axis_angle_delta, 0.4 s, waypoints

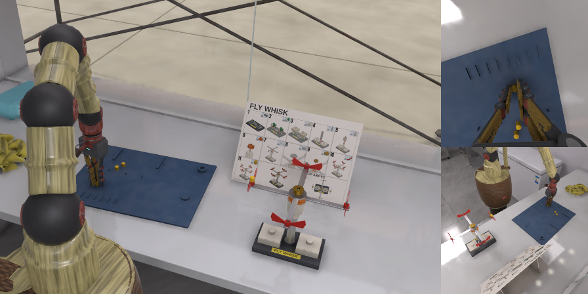R 556 282 29, 0 0 -100, 14 99 0, 12. Base. Camera -560 -587 1094, 78 29 -55, 37 -93 4

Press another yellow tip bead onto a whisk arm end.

position: -0.8 -3.7 3.2; rotation: -0.02 -0.03 -1.00 4.1; gripper: 0.7
base: 0.0 0.0 0.0
